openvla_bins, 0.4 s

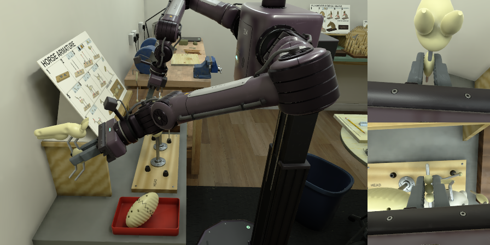R -145 -92 1141, -34 82 45, -3 -49 87, 12. L -262 84 684, -89 46 0, -25 -48 84, 14. Base. Camera 705, 2 -87 -49

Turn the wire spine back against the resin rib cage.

128 113 119 128 125 126 0 128 128 128 128 128 128 0 128 128 128
